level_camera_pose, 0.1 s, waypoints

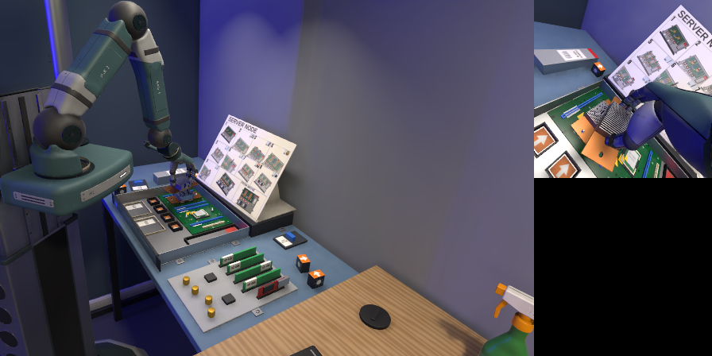R -270 589 1248, -6 100 5, 63 0 78, 54, tips 15 12 124, 24 81 125, 7 81 126. Base. Camera 1548, 4 40 92, 100 -9 0
R432647562494600505563500578054t500500500i500500500m500500500 B500500500

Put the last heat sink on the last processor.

R441653555495600505571500571040t502534492i499482497m499481495 B499500500
